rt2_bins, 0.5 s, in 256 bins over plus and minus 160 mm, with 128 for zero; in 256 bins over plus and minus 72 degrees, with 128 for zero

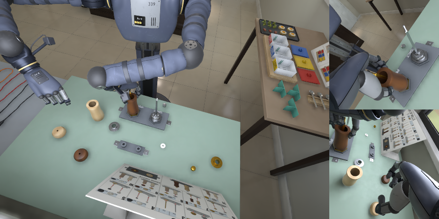R 471 -302 192, 0 0 -100, 65 76 0, 29, tips 16 16 107, 16 78 107, 6 43 74, -10 40 66, -21 39 59. L 403 -54 127, -1 -1 -100, 75 -66 0, 44, tips 15 -17 124, 24 -75 125, 7 -76 125, -10 -43 56, -22 -42 50. Base. Camera 847 41 711, -55 8 -83, 1 100 9

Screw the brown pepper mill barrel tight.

0 128 128 128 128 128 128 177 128 128 128 128 128 128 128 128 128 128 128 128 128 128 128 128 128 128 128 128 124 178 127 129 128 128 128 128 127 127 129 128 128 128 128 128 128 128 128 128
